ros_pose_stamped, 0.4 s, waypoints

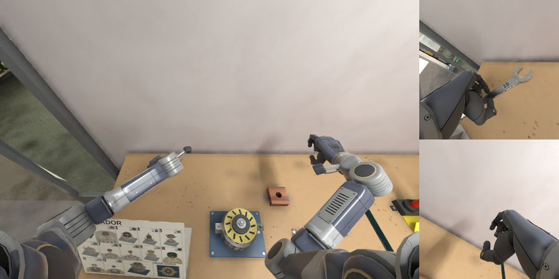R 494 -391 306, 40 1 -91, 91 -1 40, 17, tips 17 24 107, 17 69 108, 6 43 74, -10 40 66, -21 39 60. L 497 212 144, 1 3 -100, -67 -74 -3, 6, tips 17 -31 107, 18 -61 109, 6 -45 63, -10 -44 56, -22 -42 51. Base. Head 0 50. Camera 111 0 838, 64 0 -77, 0 -100 0
right_pose: {position: {x: 0.4942, y: -0.3908, z: 0.3058}, orientation: {x: 0.694, y: 0.690, z: 0.148, w: 0.144}}
right_gripper: {position: 0.0167}
right_thumb: {thumb_x: 0.0174, thumb_y: 0.0245, thumb_z: 0.1066}
right_index: {index_x: 0.0173, index_y: 0.0690, index_z: 0.1079}
right_middle: {middle_x: 0.0065, middle_y: 0.0432, middle_z: 0.0741}
right_ring: {ring_x: -0.0097, ring_y: 0.0400, ring_z: 0.0662}
right_little: {little_x: -0.0210, little_y: 0.0387, little_z: 0.0599}
left_pose: {position: {x: 0.4973, y: 0.2121, z: 0.1438}, orientation: {x: -0.933, y: 0.360, z: 0.002, w: 0.014}}
left_gripper: {position: 0.0064}
left_thumb: {thumb_x: 0.0172, thumb_y: -0.0314, thumb_z: 0.1072}
left_index: {index_x: 0.0178, index_y: -0.0606, index_z: 0.1092}
left_middle: {middle_x: 0.0064, middle_y: -0.0450, middle_z: 0.0629}
left_ring: {ring_x: -0.0099, ring_y: -0.0435, ring_z: 0.0561}
left_little: {little_x: -0.0218, little_y: -0.0418, little_z: 0.0512}
base: {forward: 0.0000, left: 0.0000, turn_left: 0.000}
head: {pan: 0.001, tilt: 0.872}

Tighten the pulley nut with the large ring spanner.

right_pose: {position: {x: 0.4941, y: -0.3906, z: 0.3060}, orientation: {x: 0.694, y: 0.690, z: 0.148, w: 0.144}}
right_gripper: {position: 0.0170}
right_thumb: {thumb_x: 0.0173, thumb_y: 0.0244, thumb_z: 0.1066}
right_index: {index_x: 0.0178, index_y: 0.0690, index_z: 0.1077}
right_middle: {middle_x: 0.0065, middle_y: 0.0432, middle_z: 0.0737}
right_ring: {ring_x: -0.0097, ring_y: 0.0403, ring_z: 0.0656}
right_little: {little_x: -0.0207, little_y: 0.0386, little_z: 0.0599}
left_pose: {position: {x: 0.4909, y: 0.2655, z: 0.1111}, orientation: {x: -0.982, y: 0.190, z: -0.001, w: 0.018}}
left_gripper: {position: 0.0000}
left_thumb: {thumb_x: 0.0167, thumb_y: -0.0359, thumb_z: 0.1041}
left_index: {index_x: 0.0191, index_y: -0.0521, index_z: 0.1039}
left_middle: {middle_x: 0.0064, middle_y: -0.0450, middle_z: 0.0628}
left_ring: {ring_x: -0.0101, ring_y: -0.0429, ring_z: 0.0567}
left_little: {little_x: -0.0215, little_y: -0.0419, little_z: 0.0513}
base: {forward: 0.0001, left: 0.0000, turn_left: 0.000}
